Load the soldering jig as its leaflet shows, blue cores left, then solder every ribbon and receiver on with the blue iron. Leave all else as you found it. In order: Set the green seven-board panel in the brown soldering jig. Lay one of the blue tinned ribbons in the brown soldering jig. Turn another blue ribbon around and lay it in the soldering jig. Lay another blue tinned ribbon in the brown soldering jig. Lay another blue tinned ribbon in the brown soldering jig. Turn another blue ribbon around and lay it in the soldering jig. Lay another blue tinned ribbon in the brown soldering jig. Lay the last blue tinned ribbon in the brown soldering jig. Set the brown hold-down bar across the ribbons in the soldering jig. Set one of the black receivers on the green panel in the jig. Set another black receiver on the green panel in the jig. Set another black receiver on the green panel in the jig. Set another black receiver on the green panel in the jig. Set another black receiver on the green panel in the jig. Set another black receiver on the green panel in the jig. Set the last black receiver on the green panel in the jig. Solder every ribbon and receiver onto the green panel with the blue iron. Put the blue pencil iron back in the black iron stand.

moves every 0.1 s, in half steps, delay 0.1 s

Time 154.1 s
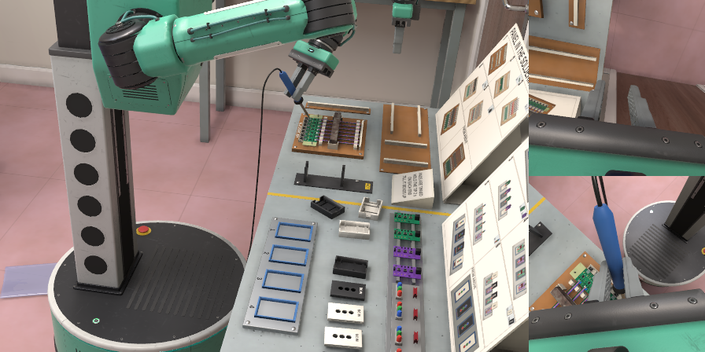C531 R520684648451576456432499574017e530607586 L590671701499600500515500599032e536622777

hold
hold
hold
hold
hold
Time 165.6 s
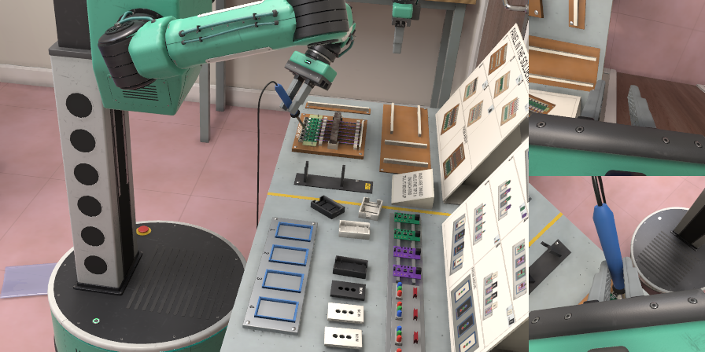C531 R517684630451576456432499574017e526604570 L590671701499600500515500599032e536622777

hold
hold
hold
hold
hold
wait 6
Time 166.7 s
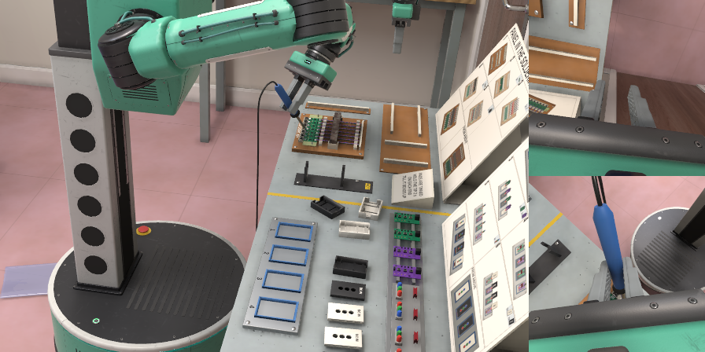C531 R517684630451576456432499574017e526604570 L590671701499600500515500599032e536622777

hold
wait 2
R497496496
R497492493
R497492482
R495494476
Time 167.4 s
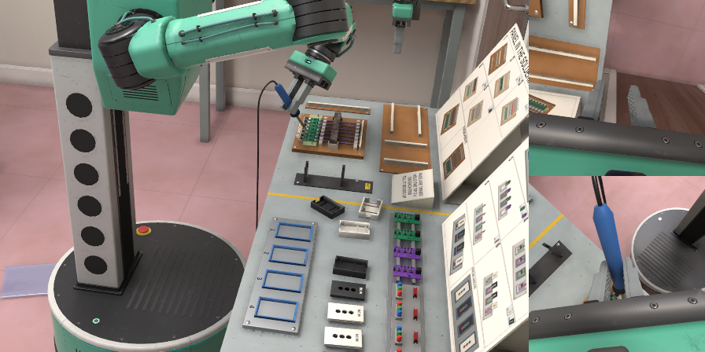C531 R517683629451575456432499574017e525604569 L590671701499600500515500599032e536622777

R494498479
R495502487
R497506493
R497506496
hold
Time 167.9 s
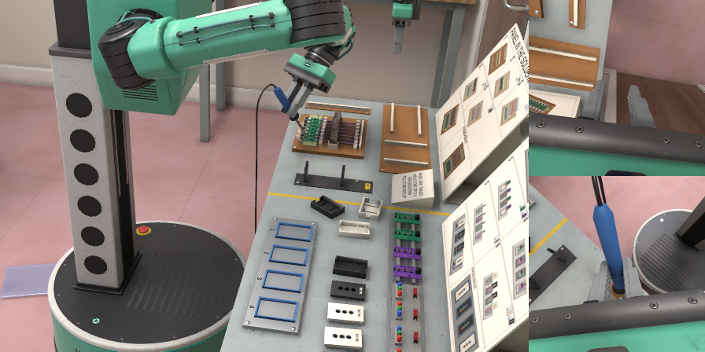C531 R517684626451575456432499574017e524604566 L590671701499600500515500599032e536622777

hold
hold
hold
hold
hold
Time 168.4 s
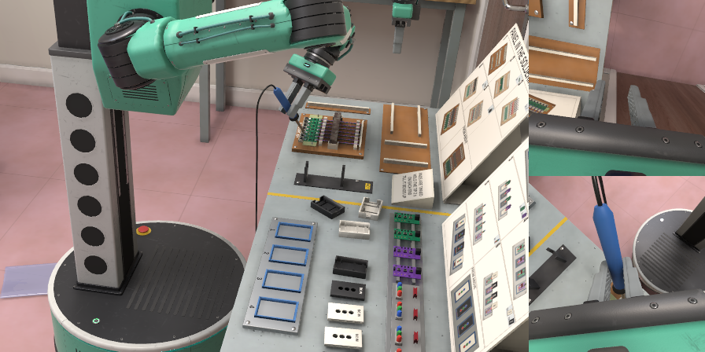C531 R517684626451575456432499574017e524604566 L590671701499600500515500599032e536622777

hold
hold
hold
hold
hold
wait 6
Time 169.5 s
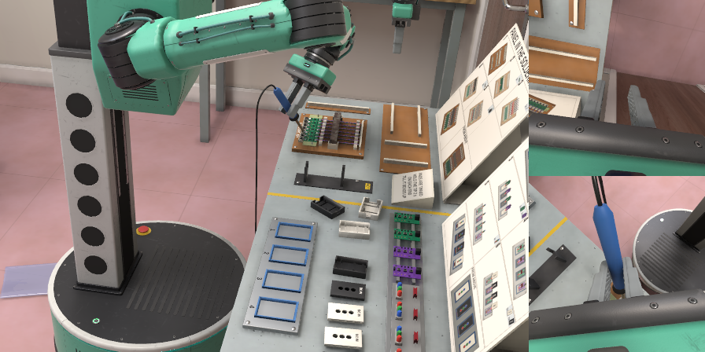C531 R517684626451575456432499574017e524604566 L590671701499600500515500599032e536622777

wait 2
R499496496
R499492494
R495492485
R493494477
R493498477
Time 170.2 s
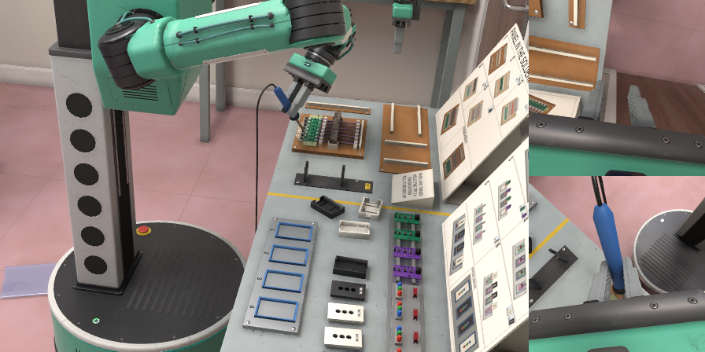C531 R516683624451575456432499574017e523604563 L590671701499600500515500599032e536622777

R497502486
R497506494
R498506498e503500504
hold
R498500498
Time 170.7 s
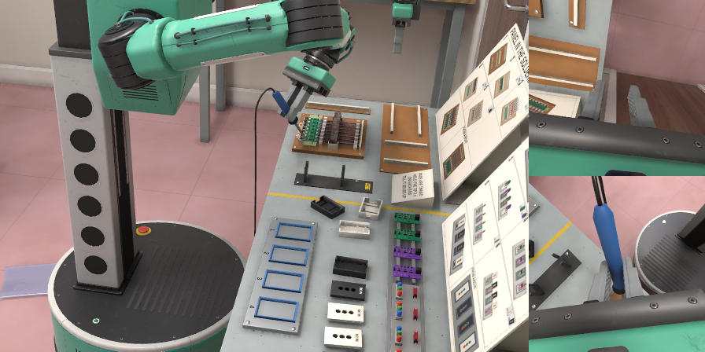C531 R516684621451575456432499574017e523604562 L590671701499600500515500599032e536622777

hold
hold
hold
hold
hold
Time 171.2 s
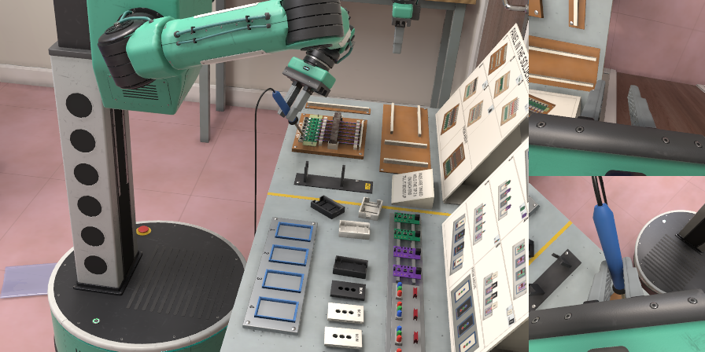C531 R516684621451576456432499574017e523603562 L590671701499600500515500599032e536622777

hold
hold
hold
hold
hold
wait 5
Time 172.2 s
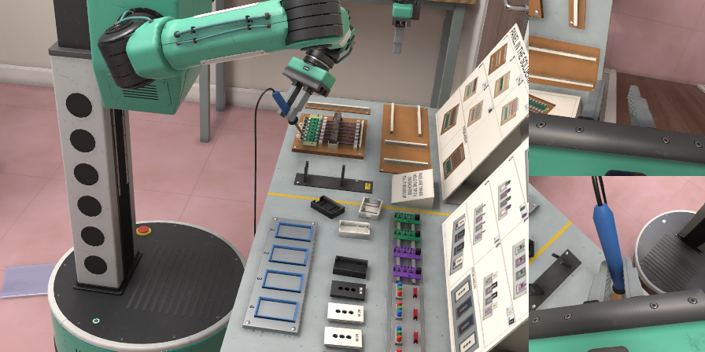C531 R516684621451576456432499574017e523603562 L590671701499600500515500599032e536622777

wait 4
R498490498
R498480498
R501470494502504498500
R504466489506510491500
R511468475515522481500
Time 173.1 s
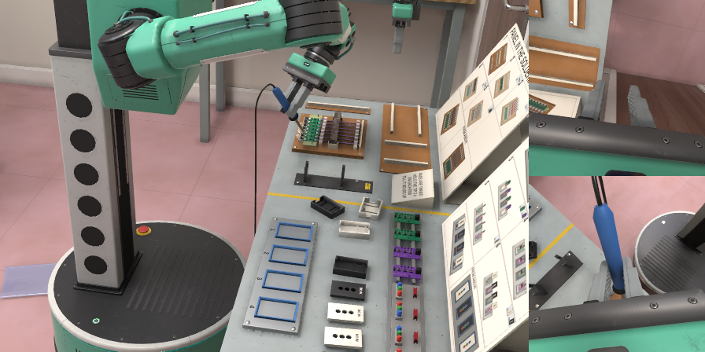C531 R517680621451576458434499575017e520600559 L590671701499600500515500599032e536622777

R522478465522536469500
R532504455527546460500
R537530452526548454500e424506395
R545544448521552449500
R548546446516552446500
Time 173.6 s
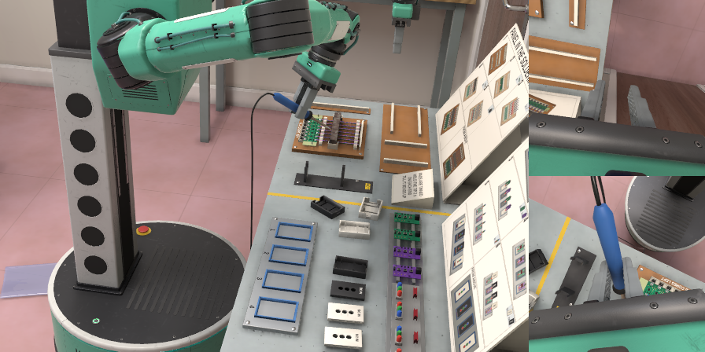C531 R524681611470595490464499593017e502600533 L590671701499600500515500599032e536622777

R557546438512552445500
R562546433506550446500
R559544437501544453500
R553540447499534462500e477520474
R536536464497522474500e494516489
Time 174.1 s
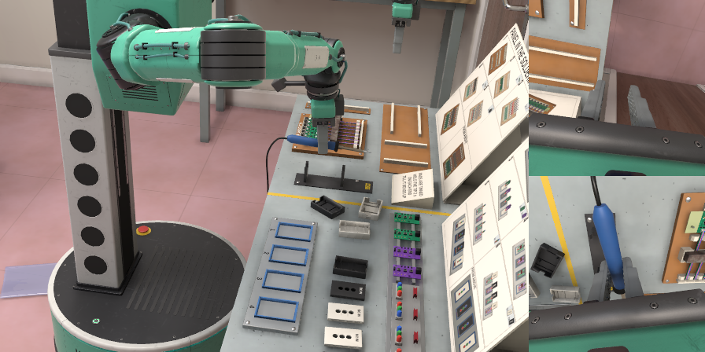C531 R538692596511599501504499600017e489605519 L590671701499600500515500599032e536622777

R519530480497512486500e506514501
R507522493
R502516498500502498500
R498514500
R498514500e507524497
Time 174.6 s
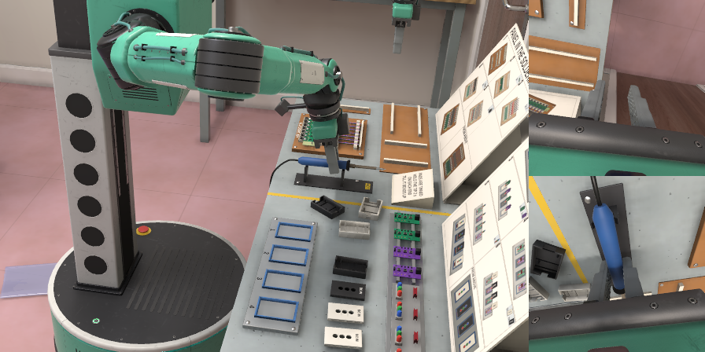C531 R543700591523597497515499599017e488608518 L590671701499600500515500599032e536622777

R498510500e505528495
R498508500e503526493
Re504516497
hold
hold
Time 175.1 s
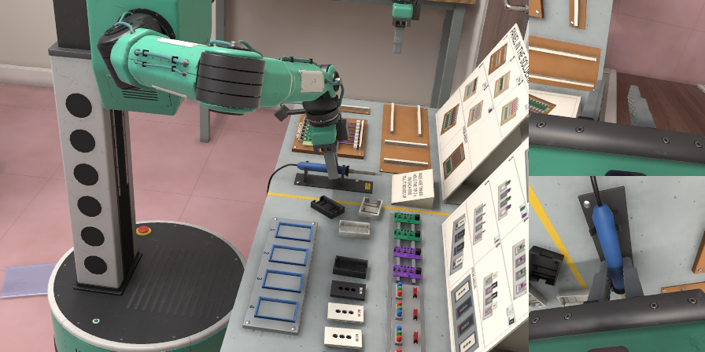C531 R543702591523597497516499599017e489614516 L590671701499600500515500599032e536622777

hold
hold
R498498502500500500516
hold
hold
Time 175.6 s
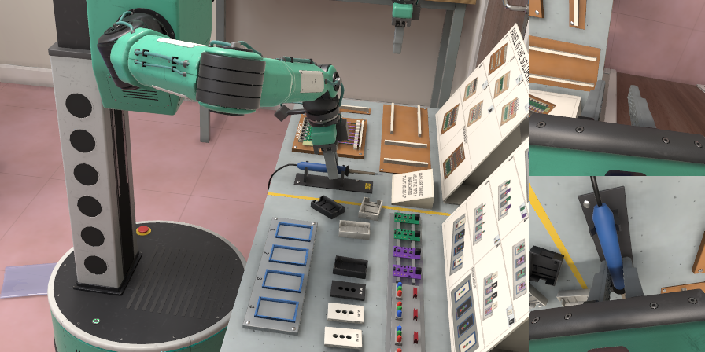C531 R543702591523597497516499599017e489614516 L590671701499600500515500599032e536622777

hold
hold
hold
R498496498
R498486498
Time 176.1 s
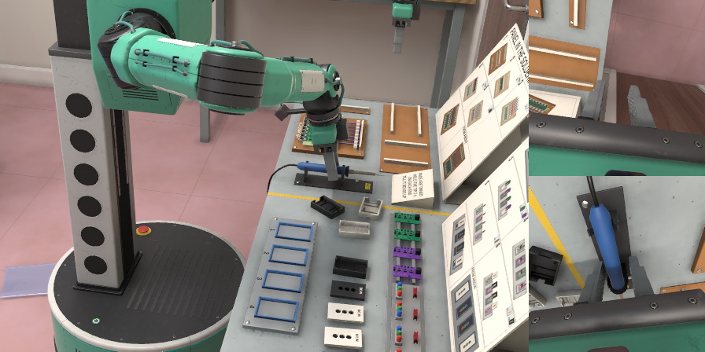C531 R543702591523597497515499599033e489613516 L590671701499600500515500599032e536622777

R498476500
R498474500500500502500
R496470501502500508500
R494444501503500518500
R490418502503498526500e494464509
